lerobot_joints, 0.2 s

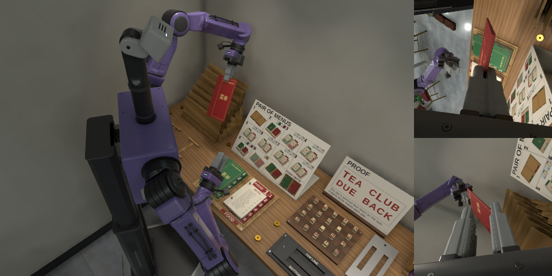R joints 35 45 78 121 95 -70 37, 332 24 221, 63 67 40, 51 3 -86, 22. L joints 152 22 -9 83 46 -120 -35, 442 339 389, -42 -45 -79, 74 34 -59, 3. Torso joints 832. Base. Camera 67 -757 1177, 17 68 -72, 97 -24 0
{"right_j1.pos": 35.0, "right_j2.pos": 44.5, "right_j3.pos": 77.7, "right_j4.pos": 121.1, "right_j5.pos": 95.0, "right_j6.pos": -69.7, "right_j7.pos": 37.1, "right_grip.pos": 23, "left_j1.pos": 151.7, "left_j2.pos": 21.6, "left_j3.pos": -9.4, "left_j4.pos": 83.2, "left_j5.pos": 46.3, "left_j6.pos": -120.3, "left_j7.pos": -35.4, "left_grip.pos": 3, "t1.pos": 831.7, "forward.pos": 0.0, "left.pos": 0.0, "turn_left.pos": 0.0}

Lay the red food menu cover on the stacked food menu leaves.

{"right_j1.pos": 46.4, "right_j2.pos": 42.8, "right_j3.pos": 78.2, "right_j4.pos": 120.0, "right_j5.pos": 89.3, "right_j6.pos": -64.9, "right_j7.pos": 44.4, "right_grip.pos": 23, "left_j1.pos": 149.2, "left_j2.pos": 24.3, "left_j3.pos": -4.3, "left_j4.pos": 85.6, "left_j5.pos": 57.0, "left_j6.pos": -123.1, "left_j7.pos": -29.6, "left_grip.pos": 0, "t1.pos": 831.5, "forward.pos": 0.0, "left.pos": -0.1, "turn_left.pos": 0.0}
